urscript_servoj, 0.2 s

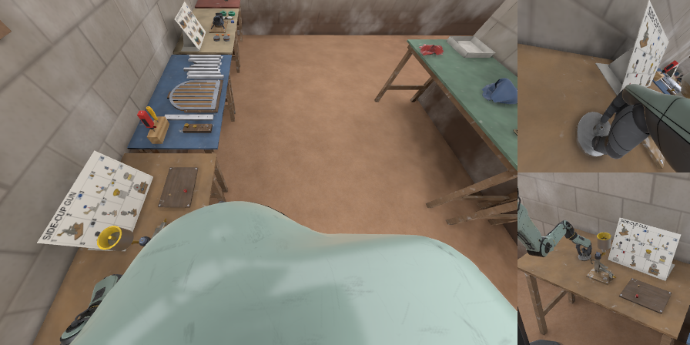R joints -85 23 62 -36 -76 81, 243 567 33, 0 0 -100, 98 19 0, 19, tips 20 29 149, 20 83 150, 8 53 90, -13 48 80. Torso joints 819. Base. Camera 92 -24 942, 46 -18 -87, -36 -93 0
servoj([-1.4831, 0.3929, 1.0822, -0.6362, -1.3281, 1.4080])
rq_move(212)
set_thumb([0.020, 0.029, 0.149])
set_index([0.020, 0.083, 0.150])
set_middle([0.008, 0.053, 0.090])
set_ring([-0.013, 0.048, 0.080])
set_torso([0.819])
set_base([0.000, 0.000, 0.0000])

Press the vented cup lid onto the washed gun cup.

rq_move(232)
set_thumb([0.020, 0.035, 0.149])
set_index([0.021, 0.076, 0.150])
set_ring([-0.013, 0.048, 0.079])
set_base([0.000, 0.000, 0.0001])
